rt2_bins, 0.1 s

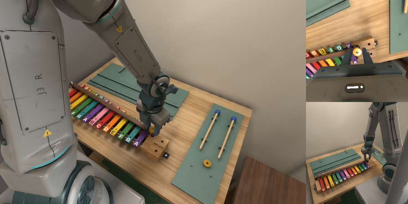R 371 -24 907, -1 0 -100, -21 -98 0, 33. Camera 67 -213 1436, 58 36 -73, 53 -85 1

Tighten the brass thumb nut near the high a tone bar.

0 128 127 127 129 127 171 178
